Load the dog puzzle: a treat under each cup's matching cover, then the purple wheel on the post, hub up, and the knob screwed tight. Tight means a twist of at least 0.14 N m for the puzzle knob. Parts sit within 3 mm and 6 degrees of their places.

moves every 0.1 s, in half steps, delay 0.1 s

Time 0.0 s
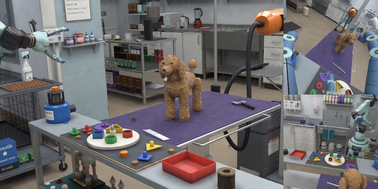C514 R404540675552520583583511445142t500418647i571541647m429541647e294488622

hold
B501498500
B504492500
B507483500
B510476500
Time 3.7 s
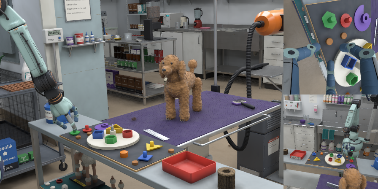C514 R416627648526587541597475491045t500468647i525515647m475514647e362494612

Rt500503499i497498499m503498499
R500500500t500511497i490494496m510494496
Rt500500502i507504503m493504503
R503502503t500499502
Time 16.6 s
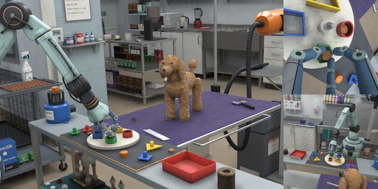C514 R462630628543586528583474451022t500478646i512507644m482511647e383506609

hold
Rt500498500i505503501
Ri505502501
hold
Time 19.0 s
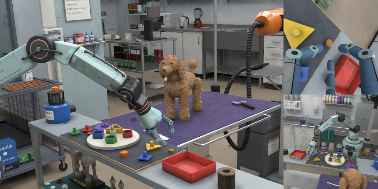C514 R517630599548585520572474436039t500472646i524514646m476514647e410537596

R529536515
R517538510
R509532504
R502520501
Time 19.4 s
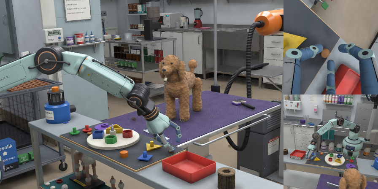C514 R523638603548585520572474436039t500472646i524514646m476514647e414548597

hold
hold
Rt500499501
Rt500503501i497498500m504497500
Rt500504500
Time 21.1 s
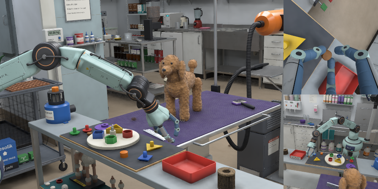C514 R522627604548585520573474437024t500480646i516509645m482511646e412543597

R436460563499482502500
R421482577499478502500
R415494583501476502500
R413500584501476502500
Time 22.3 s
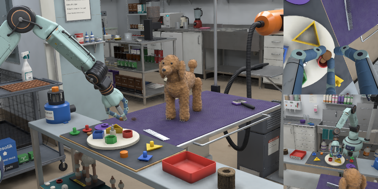C514 R470620654533585540594474477022t500480646i514508644m482511646e387510615

R462524537t500503499i502501501m503495498
R482516517500498500500
R495504503501498502500m502496499
hold
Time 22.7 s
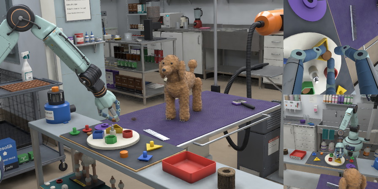C514 R463624661532585541595473482023t500479646i515509645m482510646e384509619

hold
R502514499
R502526499499500498500
R501530498
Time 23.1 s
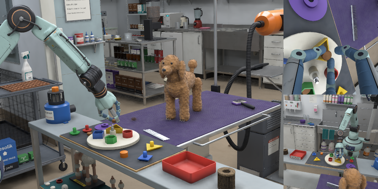C514 R463625660531585542595474482024t500480646i515509645m482511647e385509619

R501524498
hold
R500504500
hold
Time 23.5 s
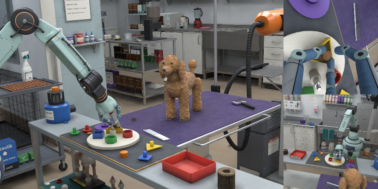C514 R464629660532585542595473482024t500480646i515509645m482511647e388511619

hold
Rt500503499m502497499
Rt500501500m501499500
Rt500499500i501501500m499501500
Rt500497500i503502500m497502500
Rt500495500i504502500m496502500
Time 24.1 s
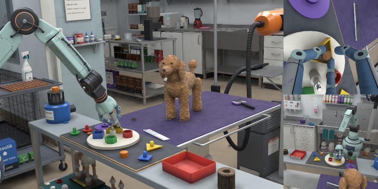C514 R464629660532585542595473482025t500479647i516509645m481511647e388512619

hold
Ri503502501
hold
Rt500499500
hold
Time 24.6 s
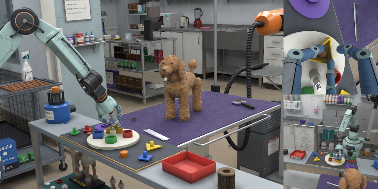C514 R464629660532585542595473482035t500474646i521512646m477513647e388511619

Rt500499500i501500500
Rt500499500
hold
R500496500498498501500t500493500i505503500m495503499
R503478503492488494500t500478500i516509501m485509500
R508460506484474488500t500470500i526515501m475514500
R513458509474458480500t500478500
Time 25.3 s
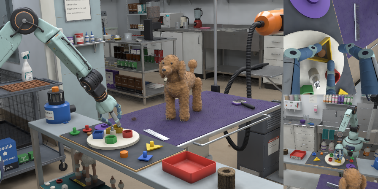C514 R464628660532586541595471486049t500465647i526515646m472516647e387511619

R516470512464444474500t500490500
R521480515460438476500
R523488517463442479500
R523496517473458485500i501501500
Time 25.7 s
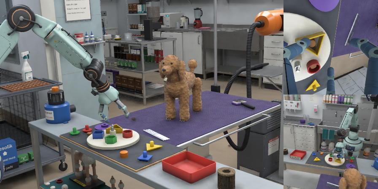C514 R467620663533589532585458531094t500444647i547527647m452527647e384509621

R523500515480472489500
R515500510
hold
R500500500500500500500
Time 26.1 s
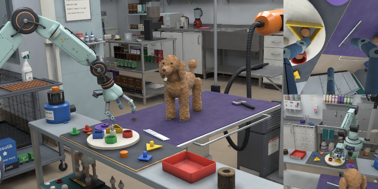C514 R472620666534591526572458556095t500444647i548528647m452528647e386511624

hold
R500504500
R500522500
R499540498
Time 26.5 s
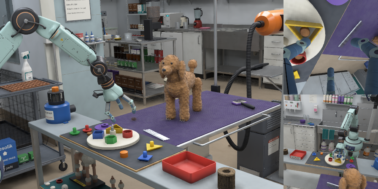C514 R472621666534591526571458556095t500444647i548528647m452528647e386511624

R500542500
R500530500
R498516501
hold
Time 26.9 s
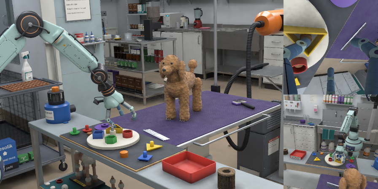C514 R472628666534591526572458556095t500444647i548528647m452528647e389515625

R501502502
hold
R501502504t500499500
R501502504
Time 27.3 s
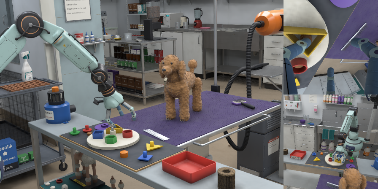C514 R472629666533591525572458556095t500445647i548528647m452528647e389515626

R501502504
R501498502t500498500
R501482502
R501464502t500499500
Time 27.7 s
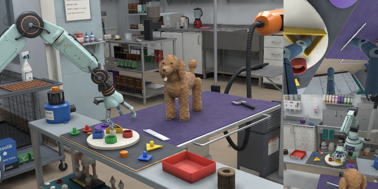C514 R472628666533591525572458556096t500444647i548528647m452528647e389515626

R500458500
R500466500t500501500
R502482499
hold
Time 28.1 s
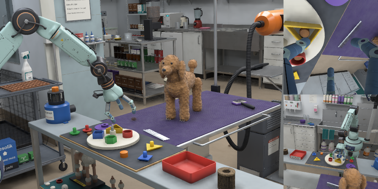C514 R472620666534591526572458556096t500444647i548528647m452528647e386512625

R500500500
hold
R496498499501498502500t500506500i495497500m505497500
R484492496498488509500t500512500i490494500m510494500
R469488492496476518500i490494500m510494500
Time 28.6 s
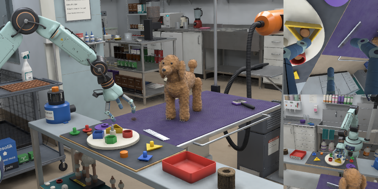C514 R471620666532591526571459557090t500447647i546527647m454526647e386512624

R449500489497462526500t500511500i490494500m510494500
R437516488499452534500t500512500i490494500m510494500
R430528488504446536500t500512500i489494500m511494500
R427532484508444537500t500512500i489494500m511494500
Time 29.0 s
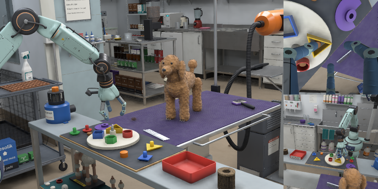C514 R459621664504595530558473577060t500463647i533519647m467519647e387512622

R427532484511448534500t500503499i496498499m504498499
R430532486515452531500t500511497i486492495m514492495
R439526490513466524500t500503499i496497499m504497499
R454518490508480514500t500512497i486492495m514492495
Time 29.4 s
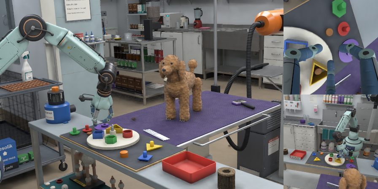C514 R442628661471590533532476592034t500474645i521512645m479512645e394518621

R473508493t500499501i502501502m498501502
R491502498t500505499i493496498m507496498
Rt500496502i506503503m494504503
Ri505503502m495503502
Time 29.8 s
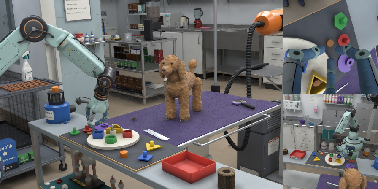C514 R437629660465587534527475593023t500478645i516509644m484509644e395519621

R499502502
R485512514
R472522526
R470532527
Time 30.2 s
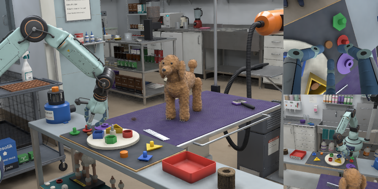C514 R435631662465587534527475593034t500475646i522513646m478513646e395519622

R475538523
R487538514
R493534506500498500500
R498520501
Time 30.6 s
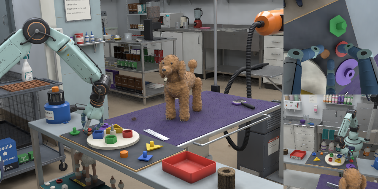C514 R431639666465587533527475593035t500475646i522513646m478513646e395521625

R500508500500500500500
hold
hold
Rt500504500i496498500m504498500
hold
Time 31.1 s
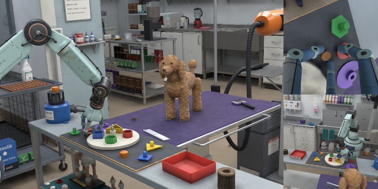C514 R431640666464587533527476593034t500475646i522513646m478513646e396523626

Ri496498500m504498500
Ri497498499m503498499
Rt500503499i496497498m505497498
Rm504497498
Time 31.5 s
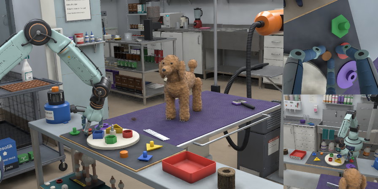C514 R431640666464587533527476593026t500478646i517510646m482511646e396523626

R503486495498510499500
R507462488491526498500t500503499i499500500m502497499
R513450480486548495500
R517456472486568493500
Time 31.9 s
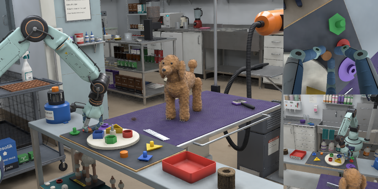C514 R432635664470589534539479590023t500479646i515508645m483511646e394519624

R520464468488580493500
R522472465490582492500
R522478467496582493500
R522480467502584493500t500504499i499499500m503496499
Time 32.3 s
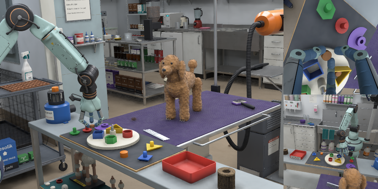C514 R438628657497593536582482554023t500479646i515509645m483511646e383508619

R524482465509584494500i498499499m503495498
R523482463515580494500t500505499i498498499m504494498
R523488463515566494500i498499499
R524494465512548497500t500505498m505494498
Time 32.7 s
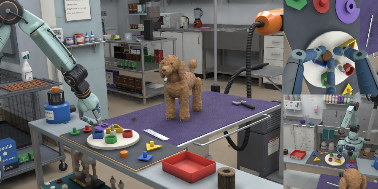C514 R443624650523590538597476496021t500480646i513507644m482511646e375501615

R518498474508528498500
R509500489t500503499i501501501m503496499
hold
R501500502500500500500m503495498
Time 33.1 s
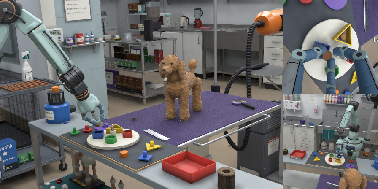C514 R447624645531587537594476478021t500480646i513508644m482511647e374500613

R500500500
R500508500
R499520502t500502499i501501501m502496499
R499526502i502501501m502497499
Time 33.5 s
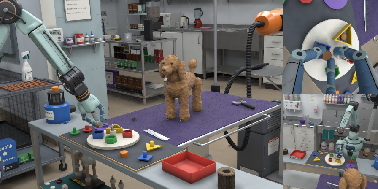C514 R447625645531587537594476478022t500480647i513508645m482511647e375501613

R500524500
R500518500m502497499
hold
Ri500499499m503497498
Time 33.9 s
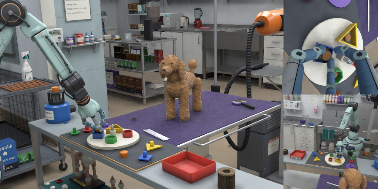C514 R447630646531587537594476478023t500479647i515509646m482511647e378503614

Rt500503498i499499499m503496498
hold
Rt500502499m502498499
Rt500500501i501501500m500500501
